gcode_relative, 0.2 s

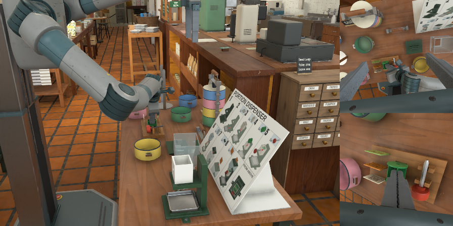R 489 -16 57, -1 50 -87, 2 -87 -50, 1. L 663 -103 458, 0 0 -100, 0 -100 0, 128. Base. Camera 418 -1348 624, 11 92 -37, 99 -12 -2

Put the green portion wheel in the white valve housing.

T1 G91 G1 X0.1 Y-0.1 Z2.7 A0.0 B0.0 C0.0 S0.0
